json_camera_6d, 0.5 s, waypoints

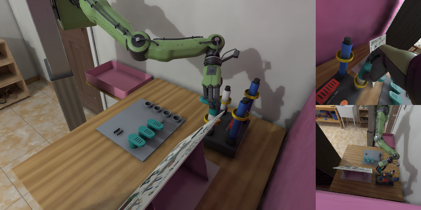R 214 -6 740, 13 92 38, -37 40 -84, 36, tips 16 21 125, 23 71 125, 6 71 126, -10 43 56. Base. Camera 662, 0 -79 -61
{"arm": {"position": [0.214, -0.006, 0.740], "rotation": [0.919, 0.036, -0.393, -0.373, 0.399, -0.837], "gripper": 0.036, "thumb": [0.016, 0.021, 0.125], "index": [0.023, 0.071, 0.125], "middle": [0.006, 0.071, 0.126], "ring": [-0.010, 0.043, 0.056]}, "base": [0.000, 0.000, 0.000]}

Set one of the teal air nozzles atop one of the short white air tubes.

{"arm": {"position": [0.214, -0.003, 0.743], "rotation": [0.919, 0.036, -0.393, -0.374, 0.399, -0.837], "gripper": 0.038, "thumb": [0.016, 0.019, 0.124], "index": [0.023, 0.073, 0.125], "middle": [0.006, 0.073, 0.126], "ring": [-0.010, 0.043, 0.056]}, "base": [0.000, 0.000, 0.000]}
